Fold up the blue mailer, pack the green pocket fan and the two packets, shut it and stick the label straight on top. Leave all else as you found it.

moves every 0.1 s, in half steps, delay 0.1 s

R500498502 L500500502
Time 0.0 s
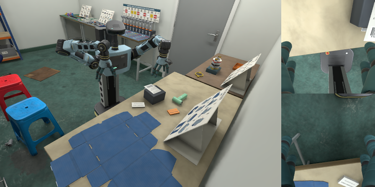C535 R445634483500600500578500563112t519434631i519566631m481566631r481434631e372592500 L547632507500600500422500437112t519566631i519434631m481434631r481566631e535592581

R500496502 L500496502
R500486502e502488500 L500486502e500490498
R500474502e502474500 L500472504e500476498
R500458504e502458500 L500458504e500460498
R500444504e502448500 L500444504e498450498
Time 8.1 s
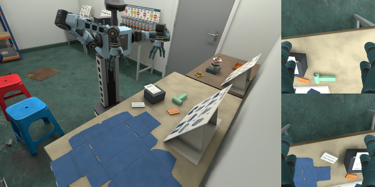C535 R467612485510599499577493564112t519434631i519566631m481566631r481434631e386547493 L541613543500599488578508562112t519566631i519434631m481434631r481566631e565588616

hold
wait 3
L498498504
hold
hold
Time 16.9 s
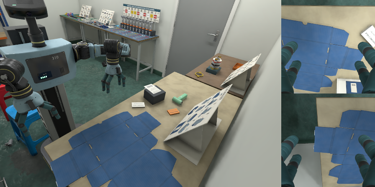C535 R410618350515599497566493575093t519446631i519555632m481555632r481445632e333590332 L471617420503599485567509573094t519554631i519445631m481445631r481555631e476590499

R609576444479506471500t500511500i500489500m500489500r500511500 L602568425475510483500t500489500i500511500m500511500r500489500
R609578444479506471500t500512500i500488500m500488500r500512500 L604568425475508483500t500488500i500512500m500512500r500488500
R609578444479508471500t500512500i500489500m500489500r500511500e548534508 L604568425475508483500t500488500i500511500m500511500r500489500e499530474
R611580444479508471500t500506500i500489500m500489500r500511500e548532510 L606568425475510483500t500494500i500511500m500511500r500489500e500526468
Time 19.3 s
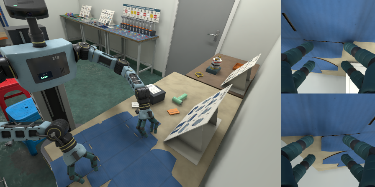C535 R453661325547583470569486571046t519469631i519531631m481531631r481469631e351610338 L520661381522583448582514556047t518533631i519469631m481469631r481531631e473611478

R423500480513494511500 L406502497511492513500t501499500e502496504
R434500493513490511500 L411504515513490515500t501496500
R449502509513488513500 L420504534513488515500
R461502520513488513500t499500500 L429504550513488515500t501495500
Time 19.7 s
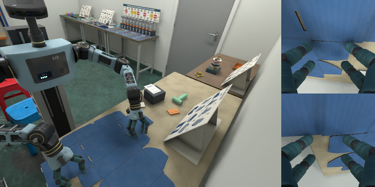C535 R442661322544587477567485572046t519469631i519531631m481531631r481469631e341608335 L506661381519587454579515560049t518534631i519469631m481469631r481531631e473609479

R468500528513488513500 L437506559513486515500
R472500531513488513500 L445506559513488515500t501496500
R478500531511488511500t500501500 L451506554511488515500
R483500527509490511500 L460504546509490512500
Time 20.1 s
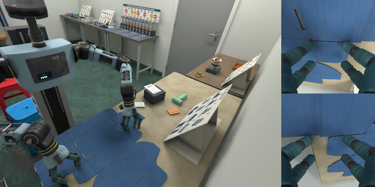C535 R436661326540591486564484576046t518468631i519531631m481531631r481469631e338607334 L497661389517590461574515566044t519529631i519469631m481469631r481531631e474609485

L470504533t501501501
Lt500502501
R496500506 Lt500503501
Lt500504500
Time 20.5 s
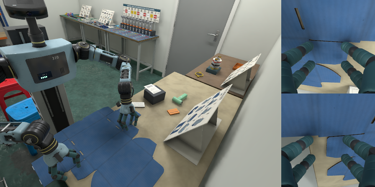C535 R435662329537593490561484577046t518469631i519531631m481531631r481469631e338607334 L493661393514592464571516569043t519528631i519469631m481469631r481531631e474609489

hold
Lt501504500
Lt501505501 B499500500
B490500500
B475500500
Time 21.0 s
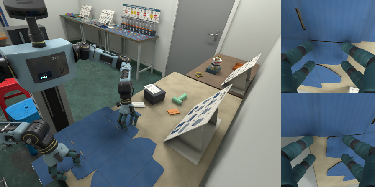C535 R434662329536593490561484577045t518469631i519531631m481531631r481469631e338607334 L493661393514592464571516569044t518529631i519469631m481469631r481531631e474609489

Lt502505501 B462500500
Rt501498501 Lt502505501 B457501500
Lt502505500 B462501500
Lt501503500 B477500500
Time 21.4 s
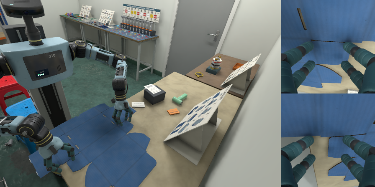C535 R424661338536593490561484577045t518469631i519531631m481531631r481469631e328607343 L483661403514592464571516569047t519532632i519469631m481469631r481531631e465609498

Lt501501500
R506506492 Lt500499500
hold
Rt500499500 Lt500498500
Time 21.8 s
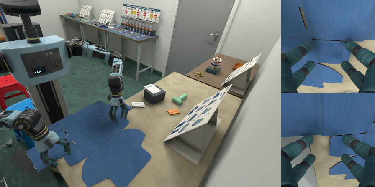C535 R420661342536593490562484577045t519470631i519531631m481531631r481469631e324607347 L478661407514593465570516569049t520534631i519469631m481469631r481531631e460609502

Lt499499501
hold
Lt499498501
hold
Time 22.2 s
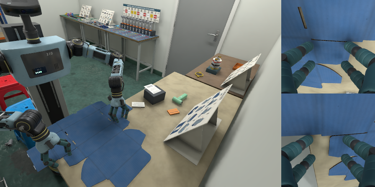C535 R420662341536593490562484577046t519469631i519531631m481531631r481469631e324607347 L478661407514593465570515570047t519533631i519469631m481469631r481531631e460609501

Lt499498500
hold
Lt499498500
hold
Lt500498500
L500500500500500500500
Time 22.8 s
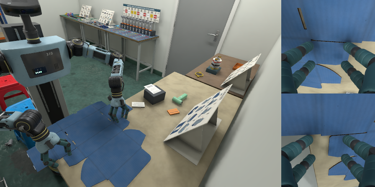C535 R420662341536593490562484577046t519469631i519531631m481531631r481469631e324607347 L478661406514593465570515570047t518532631i519469631m481469631r481531631e460609501

hold
R502498498506496494500 L494476502
R504494494515492485500 L486442503
R509490488523488477500 L455430512500498498500
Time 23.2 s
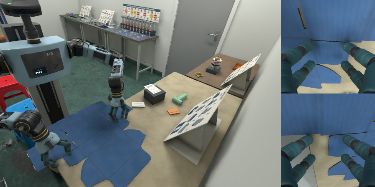C535 R421662341537592492561482578046t519469631i519531631m481531631r481469631e323607347 L478660406514593466570515570045t518530631i519469631m481469631r481531631e460609501

R511488487528484471500 L415444524504498494500t500501500
R513486485530484467500 L378472532508496492500
R513486483532484468500 L360492539508496492500
R513484483532484466500 L350500540508496492500
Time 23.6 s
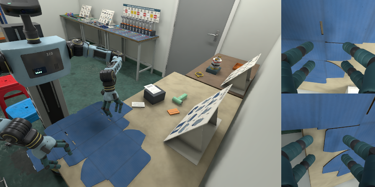C535 R423660340550586508551463578046t519469631i519531631m481531631r481469631e320609347 L466652409517593468569512571046t518531631i519469631m481469631r481531631e461606503

R515486483532484468500 L348504542508496492500e499504482
R515486483530484465500 L346506542510496493500
R515488485530482467500 L346508542510494493500
R511490487523486473500 L358520541510496495500
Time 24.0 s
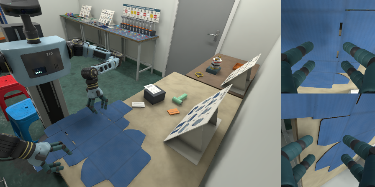C535 R425658337562574527536443574046t519469631i519531631m481531631r481469631e319612348 L444653416522594472568505573046t518531631i519469631m481469631r481531631e461607502

R506492492517492481500 L378540534508496494500
L413556526
L447562517
L474556509
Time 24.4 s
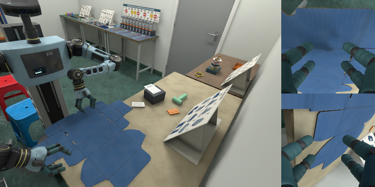C535 R427656336567564537526433569046t519469631i519531631m481531631r481469631e321616349 L426659420526594477567500575046t518531631i519469631m481469631r481531631e459611494

L490552505
R507500512 L496538504
R521502525
R532504540 L500512502
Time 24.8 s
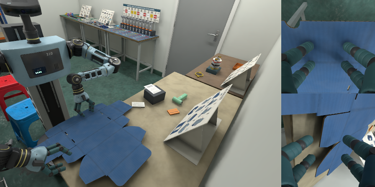C535 R427656336568564537526433569046t519469631i519531631m481531631r481469631e321616349 L424667421526594477567500575046t518531631i519469631m481469631r481531631e457615493

R540504546 L500504502
R534504540 L500490502i500499500
R523502527 L500472502
R509500514 L510452493
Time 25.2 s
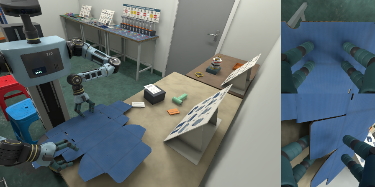C535 R433657342567564537526433569046t519469631i519531631m481531631r481469631e324617350 L424667421526594477567500575046t518531631i519469631m481469631r481531631e457616493

L525438479
L552440459504500502500
L579456440508500508500
L600476425511500513500
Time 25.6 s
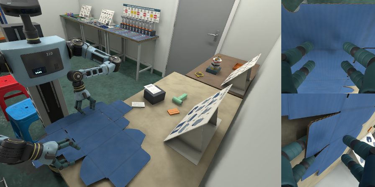C535 R433657343568564537526433569046t519468631i519531631m481531631r481468631e324617350 L428659417525594478567500575046t518531631i519469631m481469631r481531631e458612492

Rt499501500 L612490416513500515500
L602504425511500515500
L581518442507500510500
L552532463504500506500e493500476
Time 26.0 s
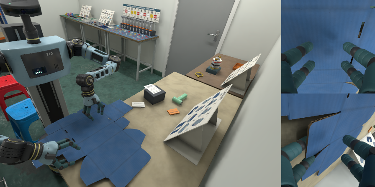C535 R433658343568564537526433569046t518469631i519531631m481531631r481468631e324617350 L444657405517597485567499575046t518531631i519469631m481469631r481531631e458609487

L529542481
R502492506494502504500 L512536493
R506482508487506511500t501500500e509474490 L504526500
R513472517479510519500e515458487
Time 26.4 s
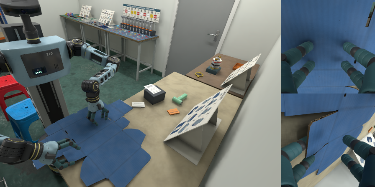C535 R433657343567565535527434570046t518469631i519531631m481531631r481468631e324617350 L449663401515598487567500574046t518531631i519469631m481469631r481531631e457610484

R519464523473514525500
R527462529468516528500
R532464534466518530500t500502500 Li500500501
R534468534466518528500
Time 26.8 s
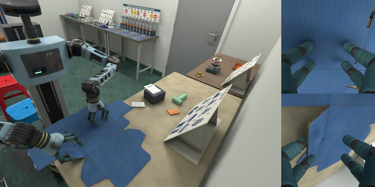C535 R436653346560577521539448576047t519468631i519531631m481531631r481469631e327611348 L449663401515598486567500574046t518531631i519469631m481469631r481531631e457610484

R532476532471516525500
R529482528475514521500t500502499 Lt501500501
R527486527477512519500
R531492530479512519500
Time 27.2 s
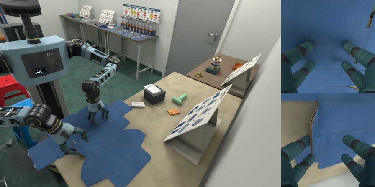C535 R441650350550586504552466579046t519469631i519531631m481531631r481469631e335605349 L449663401515598486567500574046t518531631i519469631m481469631r481531631e457610484

R536496538477512521500t499502500
R542502544477514521500
R544506548477512519500
R542516546479512519500 Lt500501500
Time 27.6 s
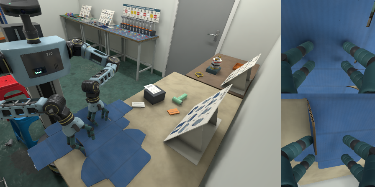C535 R446650355541591491560481578046t518469631i519531631m481531631r481469631e346601352 L449663401515598487567500574046t519531631i519469631m481469631r481531631e457610484

R540522542479510517500 Li500501500
R534528538483508513500
R528530534488506509500
R523532527492504506500t501501500
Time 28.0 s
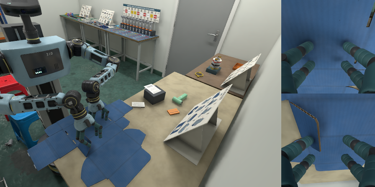C535 R452653361532593480565494576046t518469631i519531631m481531631r481469631e358600359 L449663401515598486567500574046t519531631i519469631m481469631r481531631e457610484

R517532523
R513530517496502502500
R509528512
R507522510498502502500
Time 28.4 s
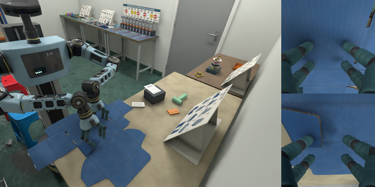C535 R455658364529593477566498575046t519469631i519531631m481531631r481469631e363602364 L449663401515598486567500574046t519531631i519469631m481469631r481531631e457610484

R506516506
hold
R500504502
Lt500502500
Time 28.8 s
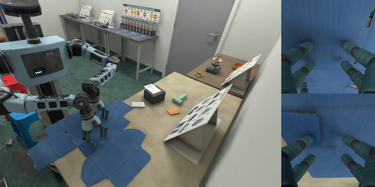C535 R455660365528593476566499575046t519469631i519531631m481531631r481469631e365603366 L449663401515598486567500574046t519531631i519469631m481469631r481531631e457610484

hold
Rt500501500
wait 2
R498494500
R494482498502498498500
R487460489504498496500e479480477 L502482504
R477436479506496494500t499500500e466470464 L506448504
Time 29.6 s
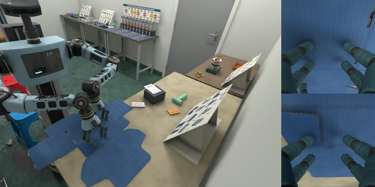C535 R455659365529593476566499575045t519470631i519531631m481531631r481469631e364603365 L449663401515598486567500574046t519531631i519469631m481469631r481531631e457610484

R457412476511494491500 L520424507492502504500
R435390483515492487500t500499500 L537420512482506509500t500499500
R428404500512484491500 L559438519471510517500
R435438519502472498500 L579460524463512520500i500499500
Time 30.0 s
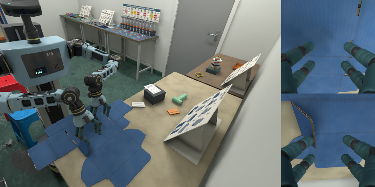C535 R449646362534592482564491577045t518469631i519531631m481531631r481469631e357598358 L453653402512597481568506573046t519532631i519470631m481469631r481531631e459607487

R446478533492462506500 L593474527459514524500
R456502542485456511500 L603482527457514524500
R458512544483454513500 L605484527455514526500
R458514546483452515500 L603484527455514524500
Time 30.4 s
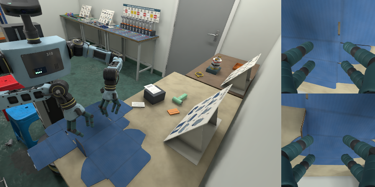C535 R441642367536592485548495587046t519469631i519531631m481531631r481469631e348596353 L466649405498592461571529565046t519531631i519469631m481469631r481531631e461607501

R456514544483452515500 L603484527455514524500
R458514546483452513500 L603484527453514524500
R458514546483452513500e492490496 L599492525455514524500
R458514546481454513500 L589504523455514522500
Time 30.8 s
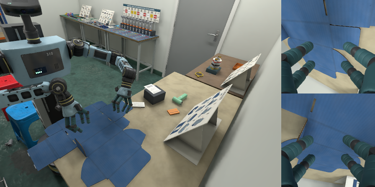C535 R435644374533593485525506597046t519469631i519531631m481531631r481469631e346596352 L482646409482579441570552549047t519531631i519469631m481469631r481531631e459610510

R458514544481454513500 L565534513465510518500
R458514544481454513500 L538568502477506511500
R458514544483454513500 L514576495
R458514544483452515500 L502556494
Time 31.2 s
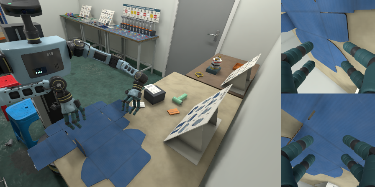C535 R428646380531594484499517598046t519469631i519531631m481531631r481469631e345594351 L492652411471565430566567535047t519531631i519469631m481469631r481531631e458615508

R458514544483452515500
R458514546483452513500 L496510500
R458514546483454513500
R458514546481454513500
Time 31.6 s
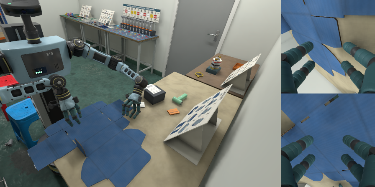C535 R422648387528594482473525593046t519469631i519531631m481531631r481469631e345594351 L492657410471564429566567534047t519531631i519469631m481469631r481531631e457618506

R458514544481454513500
R458514544481454513500
R458514544483454513500
R460516544483452513500
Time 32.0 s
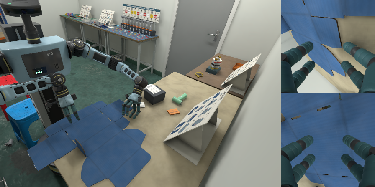C535 R416651394527594480450532581046t519469631i519531631m481531631r481469631e347593352 L492657410471564429566567534047t519531631i519469631m481469631r481531631e457618507

R464528538485458511500
R470548533488466509500
R477560523492478508500
R485562513
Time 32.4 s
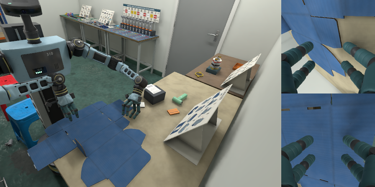C535 R411656400526594478432534565046t519469631i519531631m481531631r481469631e349593353 L492657410471565429566567534047t519531631i519469631m481469631r481531631e457618507

R492556506
R496548502e506516504
R496536502 L490498491e500496496
R496522500 L477500477e503496490
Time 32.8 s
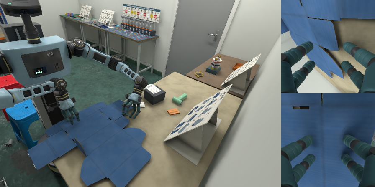C535 R410664401525594477430534562045t519469631i519531631m481530631r481469631e350597354 L492657410471565429566567534047t519531631i519469631m481469631r481531631e457618507

R496510500 L466500464
Rm500501500 L458500456
R498492500 L462500462
R498474500
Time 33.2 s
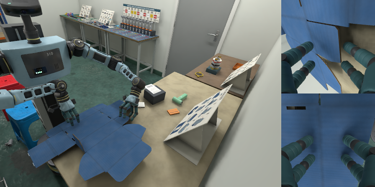C535 R410666401525594477430534562045t519469631i519531631m481530631r481469631e351598354 L488657405471565429566567534047t519531631i519469631m481469631r481531631e457618505

R506454492m500501500
R519440481m500501500
R538442456504500504500
R556458431511500513500 L496498500
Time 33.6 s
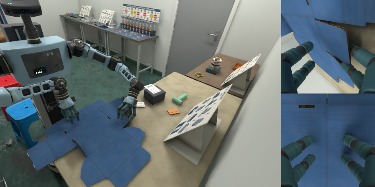C535 R411660399525594477430534562045t519469631i519531631m481531631r481469631e350595354 L486658403471565429566567534047t519531631i519469631m481469631r481532631e457618504

R569478407519500521500
R578494392525500525500
R580502388527500527500
R580508384529500530500
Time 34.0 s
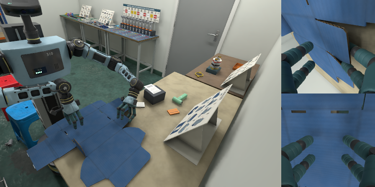C535 R422656386514598487426519565046t519469631i519531631m481532631r481469631e349593353 L486658403471565429566567534047t519531631i519469631m481469631r481532631e457618504

R567516401525500525500 Lt500499500
R548528428517500517500
R526536459
R511542481
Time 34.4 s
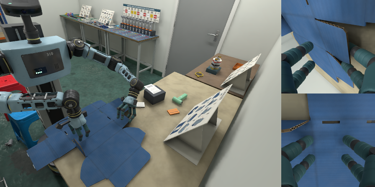C535 R432659372500600500425500566046t519469631i519531631m481532631r481469631e356596357 L486658403471565429566567534046t519531631i519469631m481469631r481532631e457618505

R502536492500500500500 L494490498504498494500
L490482491511494489500
L485472485519488481500
L481464477527486475500
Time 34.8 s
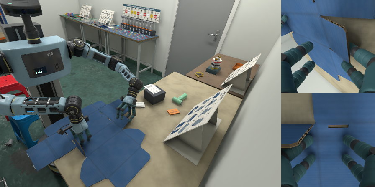C535 R433664370500600500425500566045t519469631i519531631m481532631r481469631e358599359 L485657402474567431567564537046t519531631i519469631m481469631r481532631e457617505

L473462471532482472500
L470462462536482470500
Rm500499500 L468468462532482470500
L472476465527484473500
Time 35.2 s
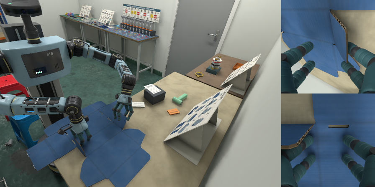C535 R433664370500600500425500566045t519469631i519531631m481532631r481469631e358599359 L482652398491581441571546552047t519532631i519469631m481469631r481531631e459612503

L474484469523486477500
L477488471521488481500
L472492466521488481500
L466496460523488479500
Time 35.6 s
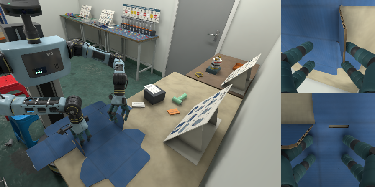C535 R433664370500600500425500566045t519469631i519531631m481531631r481469631e358599359 L479650393505588452572530563047t519532631i519469631m481469631r481531631e460608495

Rr500499500 L460500454523488479500
L458506452523488479500t500498500
Rt500499500i500501500r500499500 L460514454521488481500
Rt500499501r500499501 L462522458519490483500e474490421
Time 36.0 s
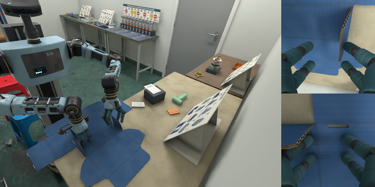C535 R433664370500600500425500566045t519469631i519531631m481531631r481469631e358599359 L474650387517592464570515570047t519531631i519469631m481469631r481531631e459605484

L466528462515492485500e473496433
L470530468511494489500e477496445
L475532473506496492500e478504457
Rt500499500 L479532479
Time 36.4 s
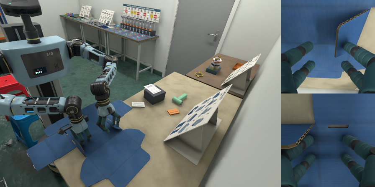C535 R433664370500600500425500566046t519469631i519531631m481531631r481469631e358599359 L469654381525593472567504574046t519531631i519469631m481469631r481531631e455604474

L485530483502498498500
L489528489502498498500
L490522491
L494516496
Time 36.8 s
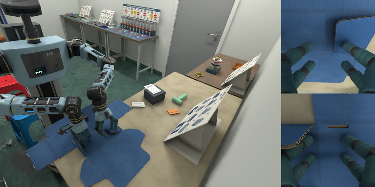C535 R433664370500600500425500566046t519469631i519531631m481531631r481469631e358599359 L467659379527593474567501575046t519531631i519469631m481469631r481531631e452605470

Rr500498500 L496510498
hold
Ri500499500
hold
Rt500499500 L498502500500500500500
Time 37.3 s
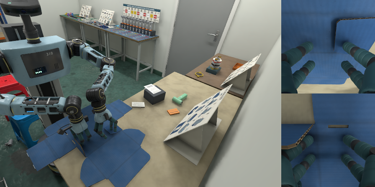C535 R433664370500600500425500566046t519469631i519531631m481531631r481469631e358599359 L466660378527593475567501575046t518531631i519469631m481469631r481531631e452606469

hold
Rt500498500i500501500m500502500r500497500 Lt500501500i500499500m500499500r500501500
Rt500484500i500514500m500515500r500484500 L500494502t500514499i500487500m500487500r500513500
Rt500474498i500525499m500526499r500474498 L502482506t500525499i500480500m500480500r500520500
Rt500473497i500527498m500527498r500472497 L509460516496502502500t500526498r500517500
Rt500485498i500522497m500521497r500478497 L519436527494504506500t500519498
